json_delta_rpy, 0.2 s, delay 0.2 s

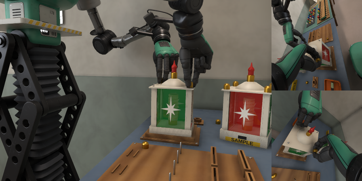R 475 24 973, 0 -1 -100, 22 97 -1, 10, tips 15 35 124, 24 59 125, 6 59 125, -10 40 59, -21 39 53. L 371 131 971, 0 1 -100, -42 91 1, 9, tips 17 -35 124, 23 -60 125, 6 -58 124, -10 -40 59, -21 -39 54. Base. Camera 523 -604 1028, -31 94 -13, 95 31 0

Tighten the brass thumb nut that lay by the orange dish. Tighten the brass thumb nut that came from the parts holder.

{"right": {"rotation": {"roll": -0.1, "pitch": 0.0, "yaw": -20.9}, "grip": 0.00, "little": {"little_x": -0.3, "little_y": 0.9, "little_z": -0.7}}, "left": {"position": {"x": -0.4, "y": 0.6, "z": 0.0}, "rotation": {"roll": 0.1, "pitch": -0.3, "yaw": -21.0}, "grip": 0.00, "ring": {"ring_x": -0.4, "ring_y": -0.8, "ring_z": -1.1}, "little": {"little_x": -0.4, "little_y": -1.1, "little_z": -0.5}}}
